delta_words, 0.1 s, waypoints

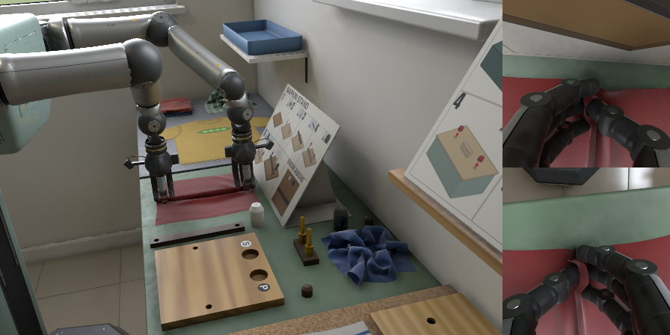R -295 644 1184, 0 100 1, -22 -1 98, 7, tips 0 -16 144, 23 0 144, 0 9 147, -23 0 145. L -54 645 1235, 0 100 0, 22 0 -98, 1, tips 0 10 143, 23 3 144, 0 -9 146, -23 -1 145. Base. Camera 662, -2 43 90, 100 6 0

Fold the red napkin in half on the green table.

R left 1 up 18 tipaway 0 close 7t500510496i500499499m500492497r500497499 L right 1 up 17 away 1 tipnear 1 ccw 1 close 1t500493497i500500499m500505498r500502499 B500500500
